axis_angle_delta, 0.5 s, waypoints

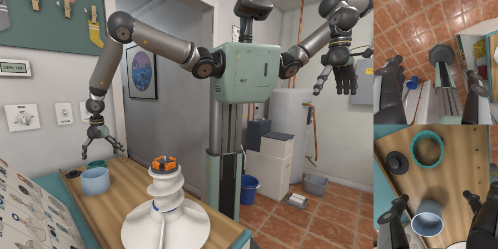R -29 -713 124, -11 -3 -99, -25 97 0, 114, tips 0 -67 145, 23 102 129, 0 65 147, -23 100 131. L 382 152 412, 0 0 -100, 0 -100 0, 126, tips 0 76 145, 23 -74 147, 0 -74 147, -23 -74 147. Base. Camera 856 -541 425, -94 28 -20, 28 96 -1

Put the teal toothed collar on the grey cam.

right position: -8.0 -4.5 -4.8; rotation: -0.03 0.17 -0.98 21.1; thumb: 0.0 0.0 0.0; index: 0.0 -0.1 0.0; middle: 0.0 0.0 0.0; ring: 0.0 0.3 -0.3
left position: 0.0 0.0 0.0; rotation: 0.06 -1.00 0.04 0.1
base: 0.0 0.0 0.0
